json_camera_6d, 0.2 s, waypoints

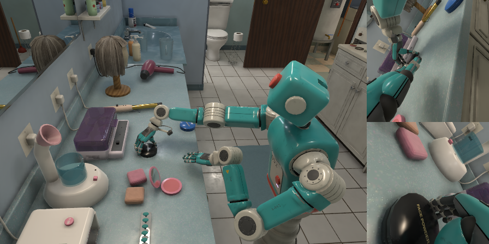R -148 111 995, -9 86 50, -75 27 -60, 63, tips 10 -16 76, 14 65 83, 3 60 83, -8 60 80, -18 61 71. L 62 166 914, -20 74 65, 78 52 -35, 18, tips 37 -69 49, 17 -95 64, 3 -99 70, -12 -96 64, -26 -81 57. Camera 1483, 3 -83 -56
{"right": {"position": [-0.148, 0.111, 0.995], "rotation": [0.656, 0.435, -0.617, -0.749, 0.273, -0.604], "gripper": 0.063, "thumb": [0.010, -0.016, 0.076], "index": [0.014, 0.065, 0.083], "middle": [0.003, 0.060, 0.083], "ring": [-0.008, 0.060, 0.080], "little": [-0.018, 0.061, 0.071]}, "left": {"position": [0.062, 0.166, 0.914], "rotation": [0.589, -0.438, 0.679, 0.784, 0.515, -0.347], "gripper": 0.018, "thumb": [0.037, -0.069, 0.049], "index": [0.017, -0.095, 0.064], "middle": [0.003, -0.099, 0.070], "ring": [-0.012, -0.096, 0.064], "little": [-0.026, -0.081, 0.057]}}

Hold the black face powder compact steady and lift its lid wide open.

{"right": {"position": [-0.148, 0.111, 0.996], "rotation": [0.656, 0.435, -0.616, -0.748, 0.273, -0.604], "gripper": 0.052, "thumb": [0.009, -0.009, 0.080], "index": [0.014, 0.057, 0.084], "middle": [0.003, 0.052, 0.083], "ring": [-0.008, 0.057, 0.080], "little": [-0.018, 0.058, 0.072]}, "left": {"position": [0.062, 0.166, 0.914], "rotation": [0.589, -0.438, 0.679, 0.783, 0.515, -0.347], "gripper": 0.018, "thumb": [0.037, -0.069, 0.049], "index": [0.017, -0.095, 0.064], "middle": [0.003, -0.101, 0.067], "ring": [-0.011, -0.096, 0.064], "little": [-0.026, -0.081, 0.056]}}
